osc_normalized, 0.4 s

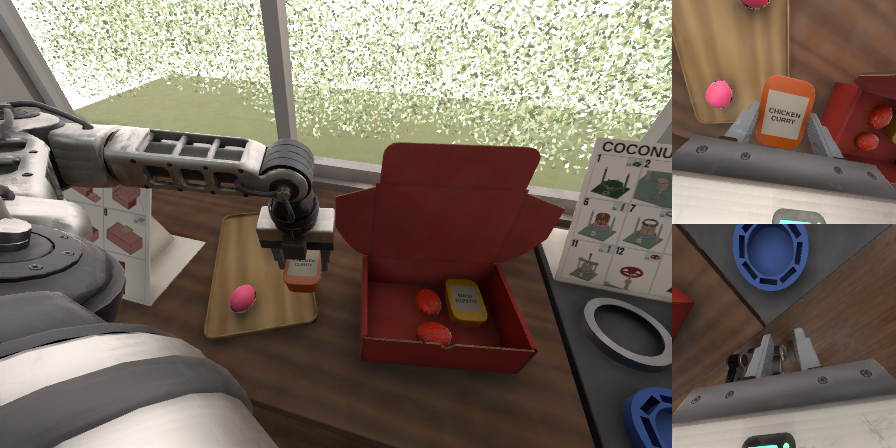R 372 -236 148, 18 0 -98, 0 -100 0, 31. L 333 336 122, 14 11 -98, 62 -78 0, 65. Base. Head 42 40. Camera 103 56 515, 57 51 -65, 66 -75 0

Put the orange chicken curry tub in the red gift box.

[0.000, 0.000, 0.000, 0.000, 0.000, 0.000, 0.44, 0.292, -0.473, 0.023, -0.005, 0.008, -0.018, -0.07, 0.000, 0.000, 0.000, 0.000, 0.000]
